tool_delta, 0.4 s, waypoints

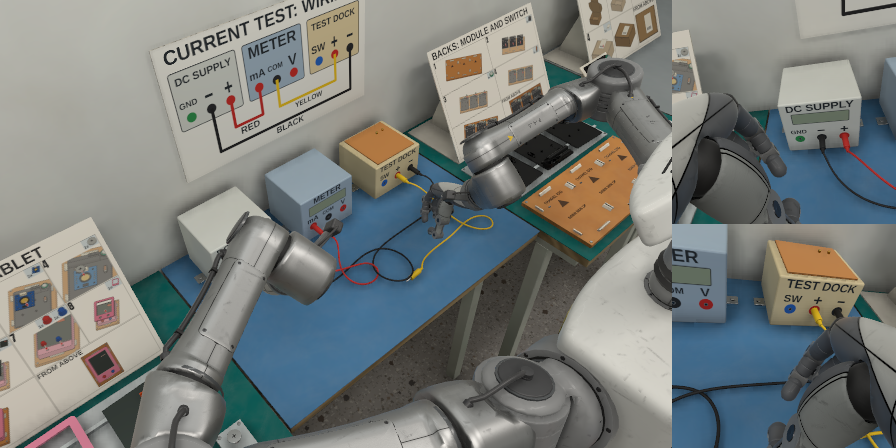R 176 876 853, -34 94 -11, -20 4 98, 11, tips 17 32 123, 18 70 124, 7 47 80, -11 44 71. L -112 748 608, 18 93 33, 88 0 -48, 11, tips 17 -32 123, 18 -70 124, 7 -47 80, -11 -43 71. Base. Camera 951, -2 71 70, 100 3 0

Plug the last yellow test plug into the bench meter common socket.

R509455520510500466501t500500500i500500499m500500500r500500499 L500500500500500500499t500501499i500501500m500500500r500500500 B500500500
